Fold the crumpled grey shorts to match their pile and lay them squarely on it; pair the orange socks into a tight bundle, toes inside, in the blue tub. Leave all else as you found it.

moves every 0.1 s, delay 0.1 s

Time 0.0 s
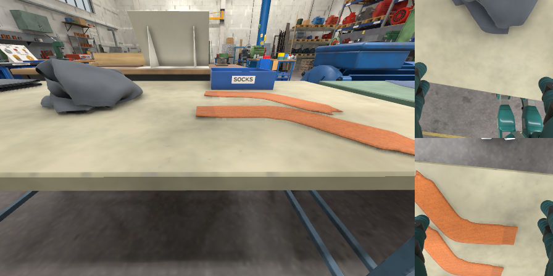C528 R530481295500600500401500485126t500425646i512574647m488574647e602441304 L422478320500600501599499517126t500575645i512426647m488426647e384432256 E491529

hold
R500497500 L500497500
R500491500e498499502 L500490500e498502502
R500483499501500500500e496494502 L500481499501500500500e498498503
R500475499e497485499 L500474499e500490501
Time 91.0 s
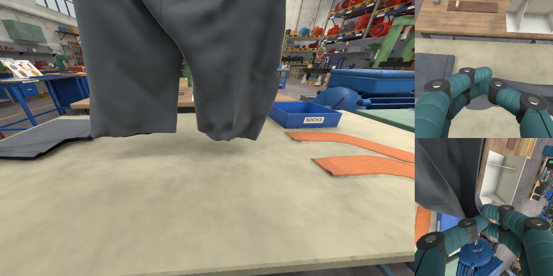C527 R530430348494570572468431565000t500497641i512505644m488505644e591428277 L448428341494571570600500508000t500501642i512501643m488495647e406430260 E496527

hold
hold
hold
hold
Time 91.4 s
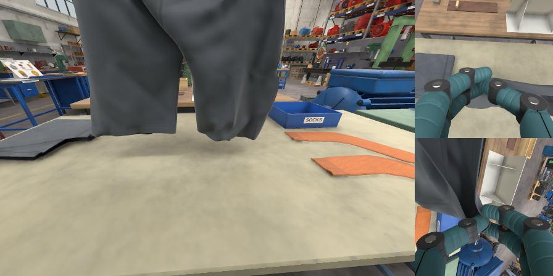C527 R530430348494570571468431565000t500497641i512505644m488505644e591428277 L448428341494571570600500508000t500501642i512501643m488495647e406430260 E496527

hold
hold
hold
hold
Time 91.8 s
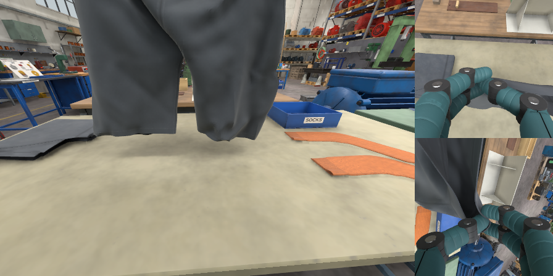C527 R530430348494570571468431565000t500497641i512505644m488505644e591428277 L448428341494571570600500508000t500501642i512501643m488495647e406430260 E496527

hold
hold
hold
hold
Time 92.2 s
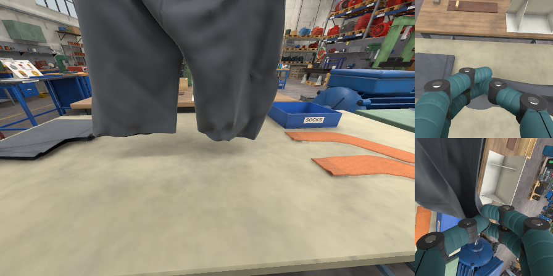C527 R530430348494570571468431565000t500497641i512505644m488505644e591428277 L448428341494571570600500508000t500501642i512501643m488495647e406430260 E496527

hold
hold
hold
hold
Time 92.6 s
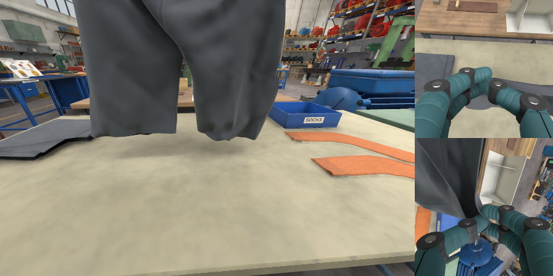C527 R530430348494570571468431565000t500497641i512505644m488505644e591428277 L448428341494571570600500508000t500501642i512501643m488495647e406430260 E496527

hold
hold
hold
hold
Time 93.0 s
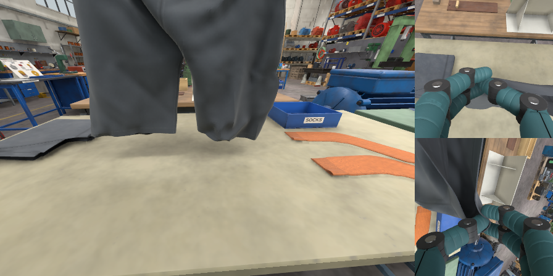C527 R530430348494570571468431565000t500497641i512505644m488505644e591428277 L448428341494571570600500508000t500501642i512501643m488495647e406430260 E496527

hold
hold
hold
hold
hold
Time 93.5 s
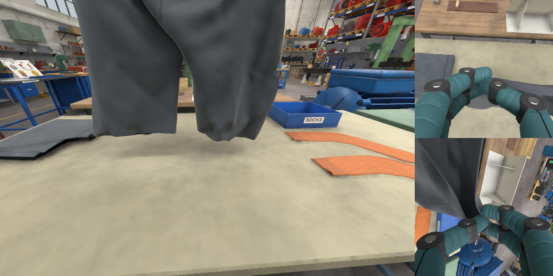C527 R530430348494570571468431565000t500497641i512505644m488505644e591428277 L448428341494571570600500508000t500501642i512501643m488495647e406430260 E496527

hold
hold
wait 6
R498500487498500500500 L498500487498500500500
R497501474496500500500 L496501474495500500500
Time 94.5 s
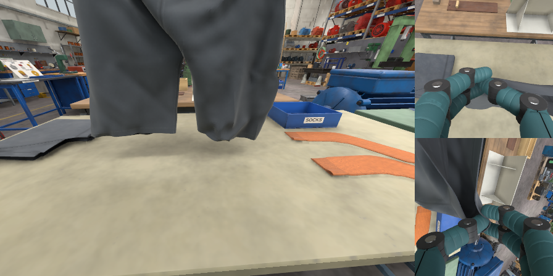C527 R530430348494570571468431565000t500497641i512505644m488505644e591428277 L448428341494571570600500508000t500501642i512501643m488495647e406430260 E496527

R496500468495500500500e504492494 L495500467495500499500
R496501468494500499500 L495501468494500499500e489495487
R496502469493500499500 L495502469494499500500
R496500469494500499500 L496500469494500500500e491491485
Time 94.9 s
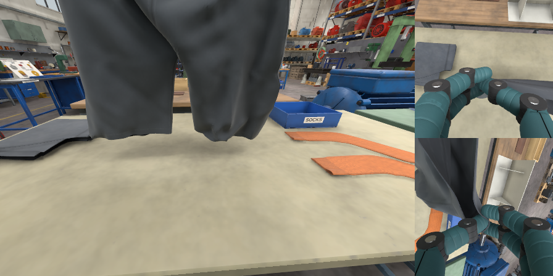C527 R529431336494574566468436569000t500497641i512505644m488505644e593425275 L447428329495576565600499508000t500501642i512501643m488495647e401429255 E496527

R496504470493500499500e501491493 L496503470493500500500e490491484
R496502469494500500500e503484487 L495501469493500500500e490489481
R496499468494500500500e504481484 L495499468494500499500e491490480
R496501468494500499500e502483485 L495502468494500499500e491491481
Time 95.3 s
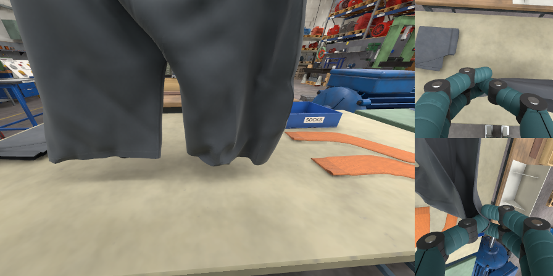C527 R527431323495580560467442575000t500497641i512505644m488505644e594421271 L445429315495581558600500508000t500501642i512501643m488495647e397425247 E496527

R495502469494500499500e501485487 L495503470493500500500e493491481
R496502470494500500500e500489490 L496501470493500500500e493493483
R497502473493500500500e500490490 L497501473494500500500e494494486
R498501475493500500500e501489489 L498502476494500499500e496494486
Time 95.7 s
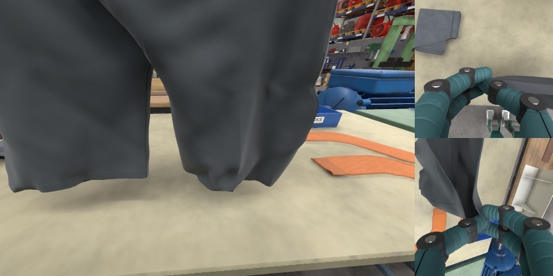C527 R525432309496585553467449579000t500497641i512505644m488505644e595415266 L443430302496586551600500508000t500501642i512501643m488495646e393422240 E496527

R499502477494500499500e500492492 L499503477494500499500e497495489
R500502478494500499500e501496496 L499502477494500500500e496497493
R499502477494500500500e500495496 L499501477494500500500e497496491
R499503477494500499500e501494493 L498502478493500500500e498495488
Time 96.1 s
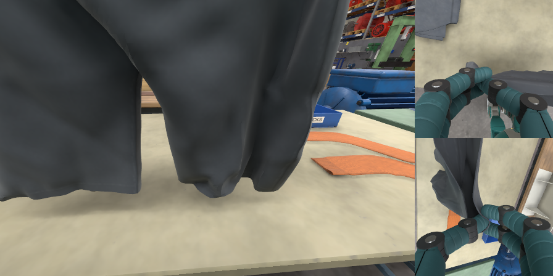C527 R525433299496589545467456584000t500497641i512505644m488505644e595411262 L443431291497590544600500508000t500501642i512501643m488495646e391420234 E496527

R499503477494500499500e501491489 L499502477493500500500e497496488
R499502477494500500500e501493491 L499502477494500499500
R499502477494500500500e500495495 L499502477494500499500
R499503478494500499500e499497498 L499503478494500500500
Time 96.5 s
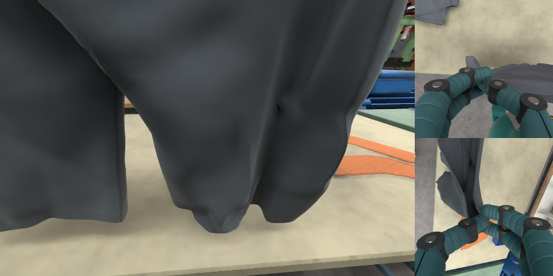C527 R524434289497593537467464587000t500498641i512505644m488505644e595408258 L442432281497594535600500508000t500501642i512501643m488495646e390419229 E496527

R499503478493500499500e499497498 L499503478494500500500
R499503479493500499500e499498499 L498503478494500500500
R500502482495500500500e500498498 L499502482495500500500
R500503487497500500500e502499499 L500502488496500500500
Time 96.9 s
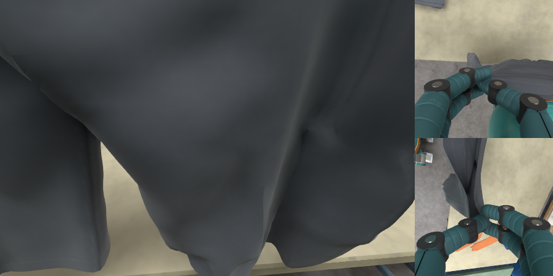C527 R524437279498596529467472590000t500498641i512505644m488505644e595408257 L442434272498596527600500508000t500501642i512501643m488495646e388420226 E496527

R501503490498500500500e502500499 L501503491497500500500
R501504491498500500500e502500499 L501504491497500500500e498503500
R501504491497500500500e502500498 L501504490e498503500
R501505491497500500500 L500505491498500500500
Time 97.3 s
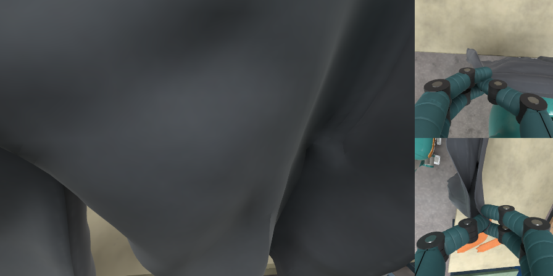C527 R524438274498597525466475591000t500498641i512505644m488505644e596408256 L442436267498597523600500508000t500501642i512501643m488495646e387420225 E496527

R501511494498500500500 L500511494498500500500
R500520498 L500521497498500499500
R500525501498500499500 L500526500498500499500
R500526501 L500526501498500500500
